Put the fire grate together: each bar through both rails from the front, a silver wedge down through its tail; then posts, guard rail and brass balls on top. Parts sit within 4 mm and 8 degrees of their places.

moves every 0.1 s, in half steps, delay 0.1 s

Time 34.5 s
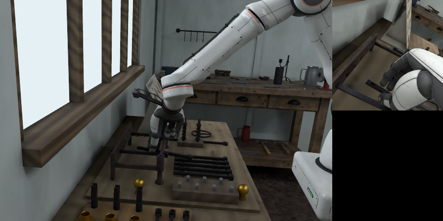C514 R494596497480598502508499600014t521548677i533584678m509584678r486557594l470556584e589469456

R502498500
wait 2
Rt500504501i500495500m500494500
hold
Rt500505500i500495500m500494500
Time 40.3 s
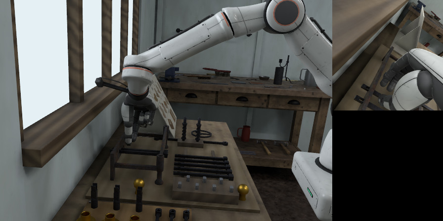C514 R474586498492600500506500600016t521546676i533584678m509583677r486561580l468559572e575482457

R555430510t501502500r500497509l501498508
R574454514500500500500m500501500r500499506l500500506
R590476517500500502500r500499504l500499504
R602498518r500500503l501500502
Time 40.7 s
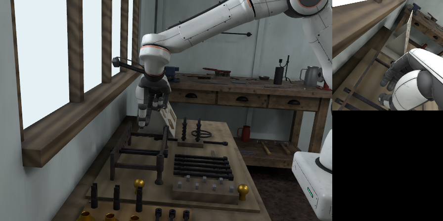C514 R487573500491600500506500600015t521548676i533584678m509584678r486558587l469557580e588470457

R604516517500502500500l501500502
R605530519502502500500r500500503l501500502
R601536520r500500503l500500503
R598544518500500500500
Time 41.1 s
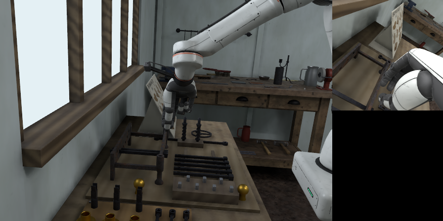C514 R509577504489599501506500600015t521548676i533584678m509584678r486558591l470556582e605461457

R596548516500502502500r500499502l501499502
R594552516l501499501
R592554515
R588556515500500500500
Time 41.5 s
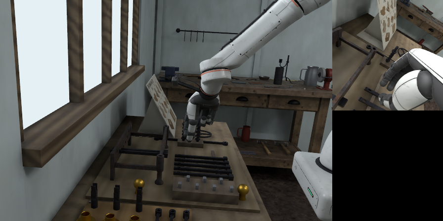C514 R529589508487599501507500600015t521548676i533584678m509584678r486557593l470555585e615458457

R580550514
R561540510
R541528508502502500500
R521514504
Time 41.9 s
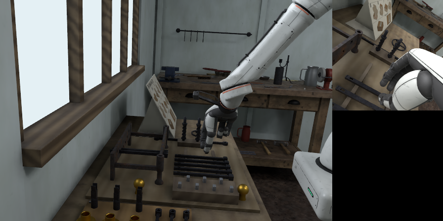C514 R545599511486599501506500600015t521548676i533584678m509584678r486557593l470555585e619457458

hold
hold
R500498500500500500500
hold
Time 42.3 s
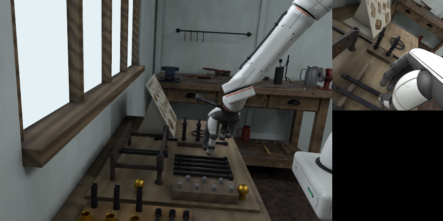C514 R546600511486599501507500600015t521548676i533584678m509584678r486557593l470555585e619457458

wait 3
R500500502
hold
hold
R500500500
hold
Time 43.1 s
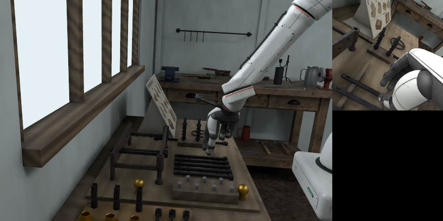C514 R546600511486599501507500600015t521548676i533584678m509584678r486557593l470555585e619457458

hold
R502514500
R502530500
R500534500
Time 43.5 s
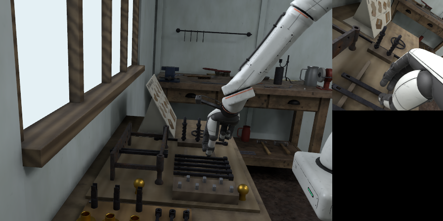C514 R546602511486599501507500600015t521548676i533584678m509584678r486557593l470555585e618457458

R500530500
R502516500
hold
R502498500
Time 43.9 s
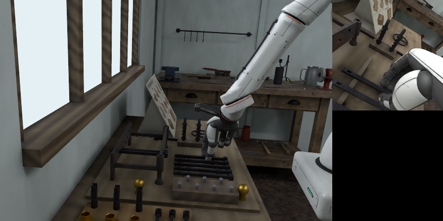C514 R546608511486599501507500600015t521548676i533584678m509584678r486557593l470555585e612459460

Rt500503500i500498500m500498500
Rt500505500i500496500m500495500
Ri500496500
Rt500499500i500495500m500495500
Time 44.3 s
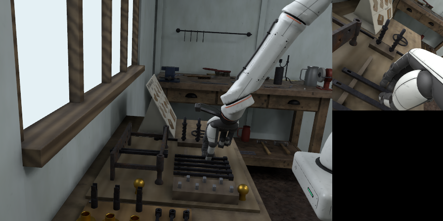C514 R546608511486599501507499600009t521551677i533581678m509581678r486557593l470555585e612459460

Ri500495500m501500500
Rt500505498i500499499m500499499
Rt501515496i499498498m499496497r500501497l500501497
Rt502522493i498495497m499492496r500500496l501500496
